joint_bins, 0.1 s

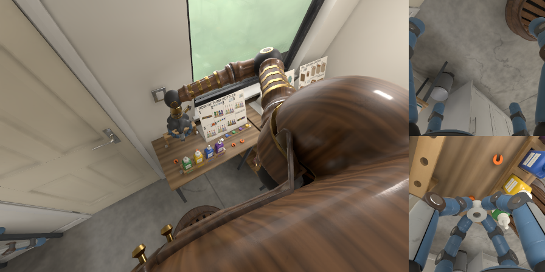R joints 50 89 -110 118 79 -73 -91, 573 -203 1042, -1 0 -100, -94 33 1, 27, tips 0 -23 178, 24 0 178, 0 24 179, -23 0 178. L joints -74 -66 102 137 81 -115 117, 366 515 1193, 0 0 -100, 0 -100 0, 195, tips 0 110 179, 110 0 179, 0 -110 179, -110 0 179. Torso joints 504. Base. Head -35 55. Camera 94 -39 1738, 47 -33 -82, -57 -82 0

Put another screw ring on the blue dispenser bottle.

136 132 124 136 126 131 96 16 128 128 128 128 128 128 128 128 128 128 128 128 128 128 127 128 127 128 128 255 128 128 128 128 128 128 128 128 128 128 128 128 129 128 128 128 128 128
